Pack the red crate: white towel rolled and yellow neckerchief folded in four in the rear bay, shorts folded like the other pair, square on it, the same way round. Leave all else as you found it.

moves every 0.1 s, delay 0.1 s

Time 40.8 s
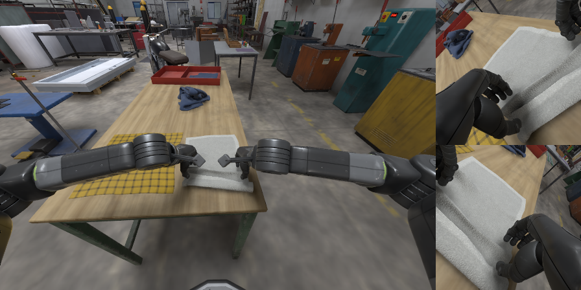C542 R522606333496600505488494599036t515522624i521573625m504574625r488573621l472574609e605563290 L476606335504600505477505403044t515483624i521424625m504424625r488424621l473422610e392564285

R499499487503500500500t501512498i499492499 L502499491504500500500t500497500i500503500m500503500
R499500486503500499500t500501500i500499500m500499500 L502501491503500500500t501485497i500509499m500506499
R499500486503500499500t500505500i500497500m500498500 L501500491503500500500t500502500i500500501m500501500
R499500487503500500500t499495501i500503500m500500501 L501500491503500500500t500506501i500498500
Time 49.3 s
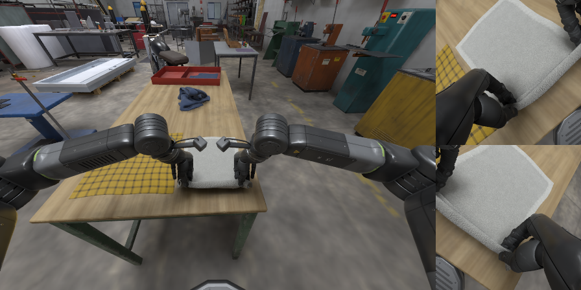C542 R519604321497594466481533593001t517538625i522553626m506555626r488547622l472549610e602559293 L475603320504594465483466407002t516463625i521446626m507446626r488453622l472451609e395561287

R498501512487500500500 L497501513487500500500
R498501514485500500500 L497501514485500500500
R497501514485500500500 L497501514485501500500
R497501513485500500500 L498501513485501500500
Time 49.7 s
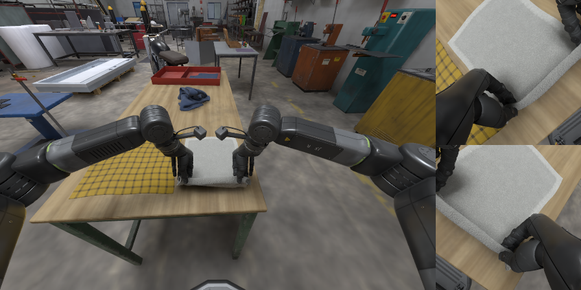C542 R518604325497587451481547586001t517538625i522553626m506555626r488547622l472549610e597560295 L474604324505587451483453414002t516463625i521446626m507446626r488453622l472451609e398561290

R498503513485500500500 L497503513485500500500
R498505514483500499500 L497505514484500500500
R498508514482500499500 L497508514482500501500
R497510514482500500500 L497510514481500501500
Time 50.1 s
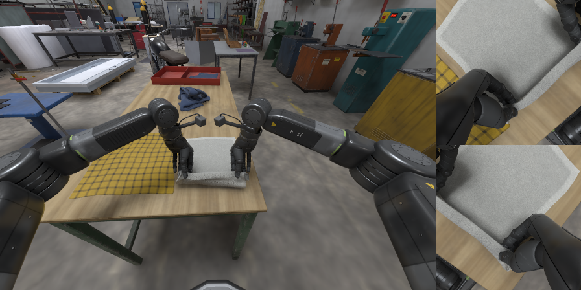C542 R517605330497574433482566573001t517538625i522553626m506554626r488547622l472549610e588561300 L473605329505574433483435426002t516463625i521447626m507447626r488453622l472451609e405562294

R498509512483500500500 L497509511483500500500
R499508507485500500500 L498508507485500500500
R499507503486500500500 L499507504486500500500
R500508503487500500500 L500507503487500500500
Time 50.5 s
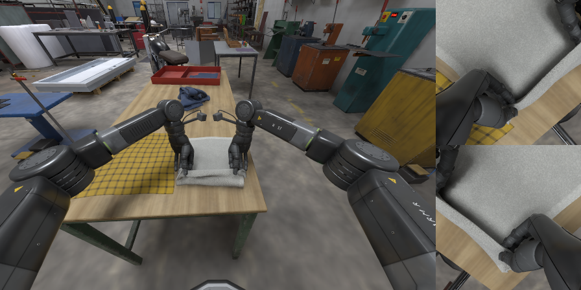C542 R516608334497558418482580557001t517538625i522553626m506554626r488547622l472549610e576564303 L472608333505558419483420442002t516463625i521447626m507447625r488453622l472451609e416565298

R500506502490500499500 L500506502490500500500
R500503501495500499500 L499503500495500500500
hold
Ri497474487
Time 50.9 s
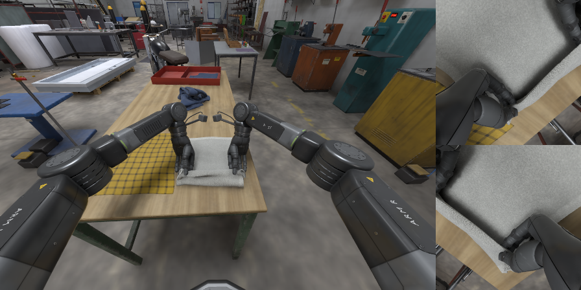C542 R516610335497544410482588543000t517538625i522553626m506553626r488547622l472549610e568565305 L472610334505543410483412456002t515463625i521447626m507447625r488453622l472451609e423567301

L500500499
Rt505544475i497473487m499486493
R501501500502500500500 L500500501502500500500e499496501
R502502501505500500500t505545474i497472486m501486493 L500501503505500500500
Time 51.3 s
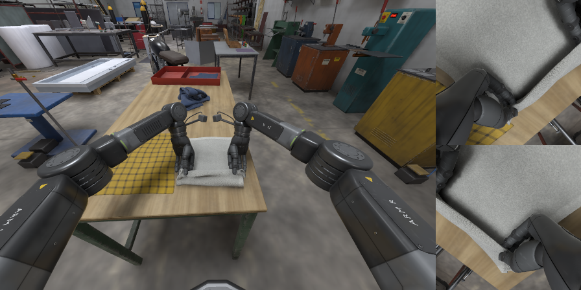C542 R516610335497544410482588544000t516537625i521553626m504553626r488547622l472549610e568565305 L472610335505544410483412456002t515463625i521447626m507447625r488453622l472451609e423567301

R502502502507500500500t505545474 L500502504507500501500
R502502503507500500500m504488494 L500502504507499501500
R501501502505501500500t505546474 L499501502505499500500
R501501501i496471485
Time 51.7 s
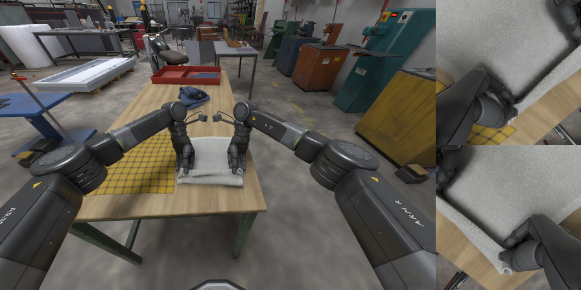C542 R516611336498551414481584550000t517538625i522553626m502550625r488546622l472549610e571565304 L472611336504551414483416449002t515463625i521447626m507447625r488453622l472451609e421565301

hold
hold
hold
R501498500t503541477i496474487m503490494r499502500l500501500 L499498501500500501500t505461478i498522489m498511494r500498500l500498500
R501496500t500522489i498492496m502500497r499509501l498508501 L499497501t502478490i499509495m498502497r499492500l499492501
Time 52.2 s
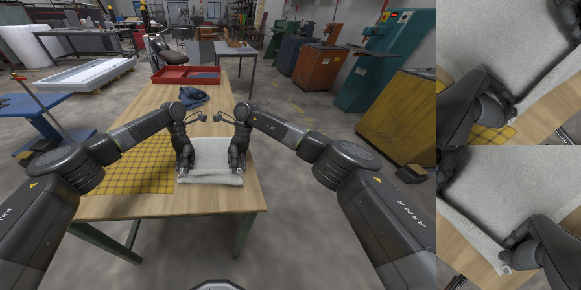C542 R516611337497552415482583552000t517539625i522553627m502549626r488546622l472550610e572565304 L472611336505552415482417448002t516463625i521447626m507447625r488453622l472451609e420565300

R501495501t498498498i499506499m501510500r499514501l499514500 L500495502t500501498i500492499m497492499r499485501l499485501
R501494500t498489499i499510498m501513500r500515500l501515500 L500494501t499509500i500488500m498488500r500482501l500486500
R500495501501500500500t498486500i499511498m501515500r501511499 L500495502501500500500t500511501i500489500m498488501r501489500
R500496503502500500500m502514500r501509499l501506499 L500497503502500500500m498489501r501493499l501494499
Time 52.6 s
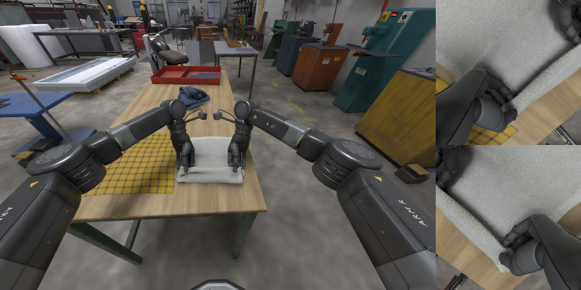C542 R516609337497553415482583552011t516533624i521561625m503558625r487561622l472565610e572564304 L472609337504553415483417448015t515468624i521437625m505440624r487438622l472436610e420564301

R500498505503500500500t499497501i500503501m503512501r501507500 L500498504503500500500t500503500i500499500m498491501r500495499
R500499506503500500500r500505500 L500498505503500500500
R499498508504500500500m501508501r499504500 L500498509504500500500t500499500m499493502r500496501
R499498512506500500500i500499500m500507502 L501497513506500500500
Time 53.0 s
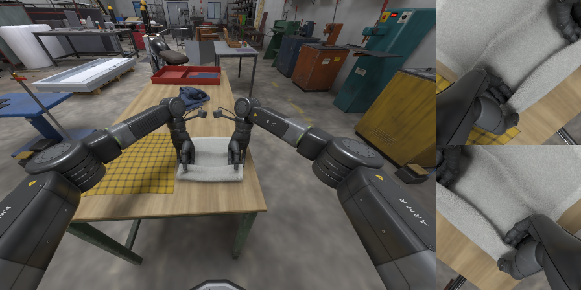C542 R516608339497555417482582555024t515527625i521567626m505566624r488567621l472568609e571563305 L472608339504555417483418445024t515473624i521434626m503435624r488433621l472432609e421563301

R500498514508500500500r499501501 L501497514508500500500r500498501
R500496514509500500500m499504502 L501495513508500500500
R500491510510500500500r500499500 L500490510509500500500m500498501r500502500
R500486507511500500500m499501501r500497500 L500485508512500500500
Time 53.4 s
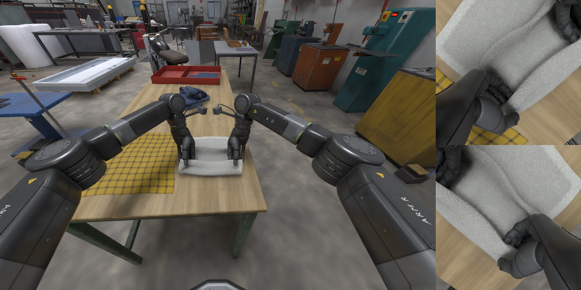C542 R516607345497564423482575563026t515527625i521566626m505571626r487569622l472568609e571561304 L472607345504564423483424437026t515472624i521434626m503430626r488431622l472432609e422561301

R500483505512500500500m499497500 L500482505513500499500m501503500r500502500
R500483504512500500500m499495499 L500483504512500499500m501505499
R500488503508500501500m500495499 L500489503508500500500
hold
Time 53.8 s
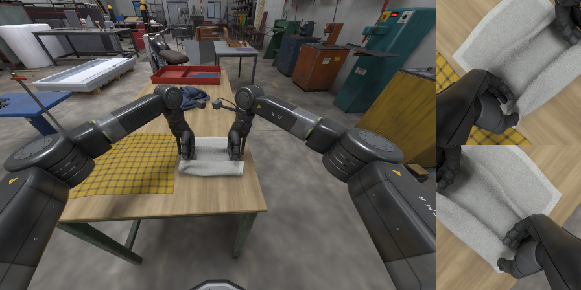C542 R516602348497574433482565573025t515527625i521566626m504569626r487567622l472568609e575557304 L472602348505574433483435426024t515472624i521434626m504432626r488433622l472432609e417558300

hold
R500499499500500500500
R500499499 L501499498
hold
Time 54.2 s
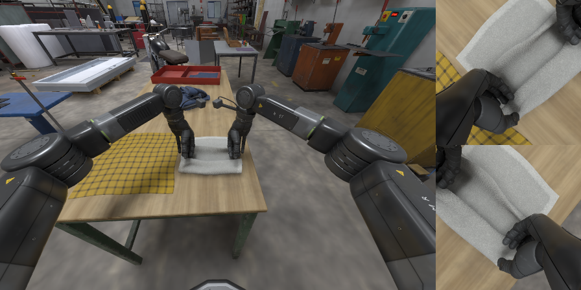C542 R516601348497576435481563575024t515527625i521566626m504566625r487567622l472568609e576557303 L472601348504576436483437424023t515472624i521434626m504434625r488433622l472432609e416557299

hold
hold
R499500501502500500500t500495500i500505500m500505500r500505500l500505500 L499500501501500500500t500506500i500495500m500495500r500495500l500494500
R498501503504500500500t500491500i500509500m500509500r500509500l500509500 L499501503503500500500t500509500i500491500m500491500r500491500l500490500
R497501504504500500500 L499501504504500500500t500508500l500492500
